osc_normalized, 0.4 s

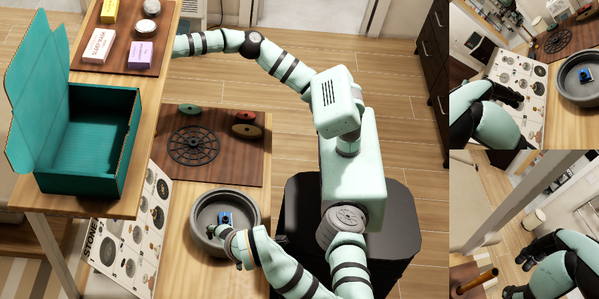R 683 -344 191, 0 0 -100, 50 -87 0, 30, tips 13 18 105, 20 61 106, 5 61 105. L 380 351 312, 0 0 -100, -65 76 0, 81, tips 13 10 103, 18 -89 104, 3 -90 105. Base. Camera 389 893 1345, 1 -63 -78, -100 -7 4

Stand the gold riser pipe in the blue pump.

[0.025, 0.020, -0.018, -0.001, 0.000, -0.004, 0.26, 0.000, 0.000, 0.000, 0.000, 0.000, 0.000, 0.000, 0.000, 0.000, 0.000, 0.000, 0.000, 0.000, 0.000, 0.000, -1.00, 0.000, 0.000, 0.000, 0.000, 0.000, 0.000, 0.000, 0.000, 0.000, 0.000, 0.000, 0.000]
